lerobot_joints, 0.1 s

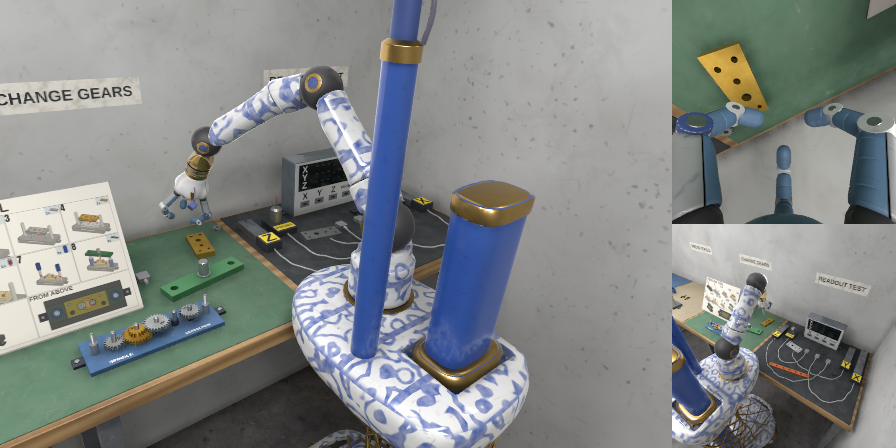R joints 4 41 37 93 -40 33 14, 617 224 106, 36 18 -92, 72 57 39, 50, tips 0 -33 134, 28 16 134, -29 16 134. Torso joints 584. Base. Camera -533 651 704, 68 -58 -45, -62 -78 7
{"j1.pos": 4.4, "j2.pos": 41.4, "j3.pos": 36.5, "j4.pos": 93.4, "j5.pos": -40.3, "j6.pos": 32.6, "j7.pos": 13.6, "grip.pos": 35, "thumb_x.pos": 0.0, "thumb_y.pos": -32.7, "thumb_z.pos": 133.9, "index_x.pos": 28.5, "index_y.pos": 16.3, "index_z.pos": 133.7, "middle_x.pos": -28.5, "middle_y.pos": 16.2, "middle_z.pos": 133.7, "t1.pos": 583.6, "forward.pos": 0.0, "left.pos": 0.0, "turn_left.pos": 0.0}

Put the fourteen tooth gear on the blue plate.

{"j1.pos": 7.7, "j2.pos": 47.5, "j3.pos": 37.9, "j4.pos": 81.0, "j5.pos": -34.1, "j6.pos": 47.7, "j7.pos": 7.3, "grip.pos": 35, "thumb_x.pos": 0.0, "thumb_y.pos": -32.6, "thumb_z.pos": 133.9, "index_x.pos": 28.1, "index_y.pos": 16.3, "index_z.pos": 133.2, "middle_x.pos": -28.2, "middle_y.pos": 15.9, "middle_z.pos": 133.2, "t1.pos": 583.5, "forward.pos": -0.1, "left.pos": 0.0, "turn_left.pos": 0.0}
